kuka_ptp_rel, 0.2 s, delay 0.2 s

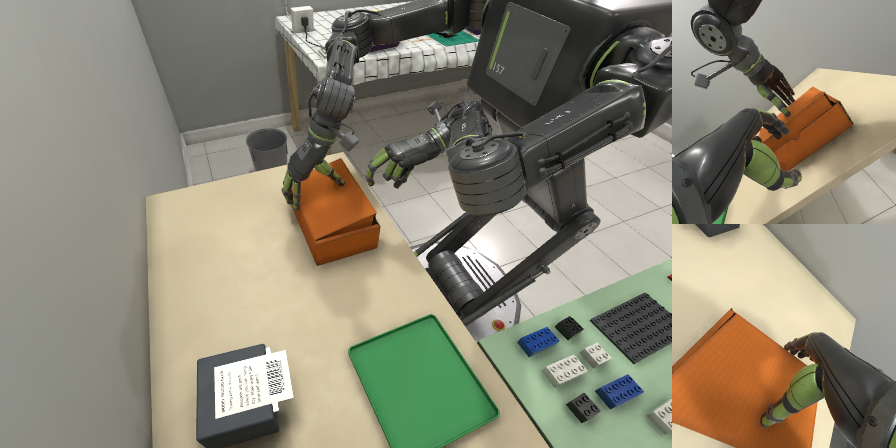R joints 76 20 -87 86 58 -79 66, 522 -31 876, -27 -2 -96, 96 4 -27, 96, tips 15 -14 123, 21 106 124, 4 106 125, -12 107 122, -28 103 103. L joints 76 10 -116 130 10 -111 118, 361 -10 887, 38 -2 -93, -92 7 -38, 60, tips 15 -10 125, 24 -84 126, 6 -85 125, -10 -41 66, -22 -39 59. Torso joints 424. Base. Camera 683 554 1415, -23 -65 -73, -94 33 1

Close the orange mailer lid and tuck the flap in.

R: PTP_REL {A1 -1.07, A2 0.97, A3 -1.35, A4 3.39, A5 -6.29, A6 0.55, A7 3.96}
